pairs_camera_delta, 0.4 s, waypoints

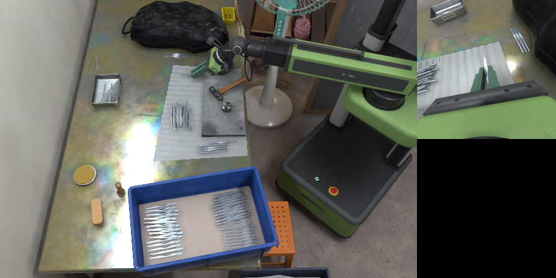R -61 -284 1669, -71 33 63, 11 -83 55, 10. Camera 1250, 0 -56 -83

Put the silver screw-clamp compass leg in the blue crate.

position x=-1 y=+1 z=+1 grip=-3
